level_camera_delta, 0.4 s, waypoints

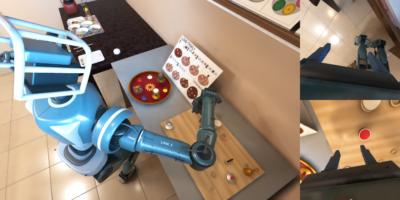R 273 754 403, 0 100 0, 45 0 -89, 60. L -498 610 669, 0 100 0, 85 0 -52, 110. Base. Camera 848, -1 82 57, 100 1 0

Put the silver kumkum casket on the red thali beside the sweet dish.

R547525459500500500500 B500500500
